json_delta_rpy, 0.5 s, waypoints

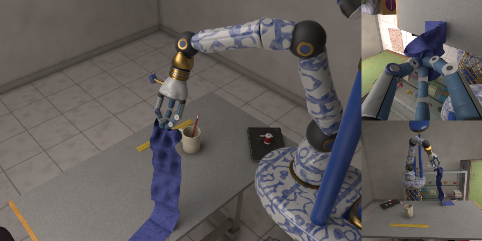R 398 358 423, -8 45 -89, -36 -84 -39, 0, tips 0 -7 148, 8 5 148, -4 6 147. Camera -322 909 1191, 58 -50 -64, -66 -75 -1

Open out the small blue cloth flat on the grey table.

{"arm": {"position": {"x": 19.1, "y": -101.7, "z": -98.9}, "rotation": {"roll": -7.4, "pitch": -1.4, "yaw": 0.1}, "grip": 0.30, "thumb": {"thumb_x": 0.0, "thumb_y": 29.9, "thumb_z": -21.4}, "index": {"index_x": -35.2, "index_y": -20.5, "index_z": -31.9}, "middle": {"middle_x": 32.2, "middle_y": -22.4, "middle_z": -32.5}}}
